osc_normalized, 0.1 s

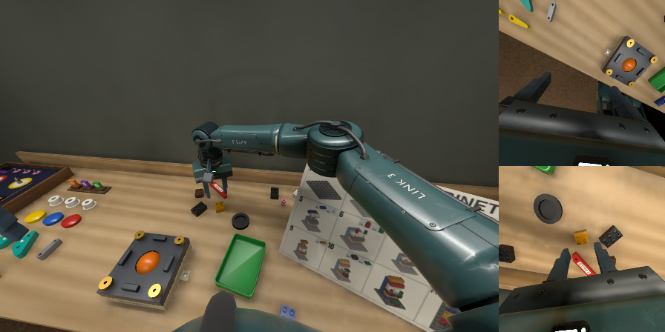R 534 42 939, 0 -1 -100, -19 98 -1, 45. L 321 399 1102, 1 -1 -100, 0 -100 1, 110. Base. Camera 116 -12 1349, 80 -11 -59, -14 -99 0

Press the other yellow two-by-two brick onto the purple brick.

[0.000, 0.001, -0.077, 0.000, 0.000, 0.000, 0.18, 0.000, 0.000, 0.000, 0.000, 0.000, 0.000, -1.00, 0.000, 0.000, 0.000]
